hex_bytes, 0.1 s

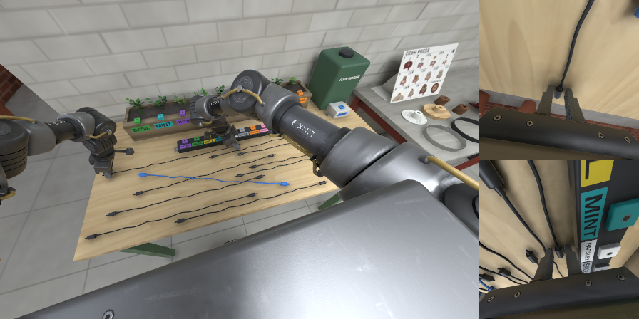R -16 615 503, 41 91 11, -27 0 96, 22. L -574 615 343, -41 91 -12, 27 0 -96, 22. Base. Camera 631, 0 83 56, 100 0 0

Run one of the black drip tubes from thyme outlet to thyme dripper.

800800800800800800FEE800800800800800800FF6800800800
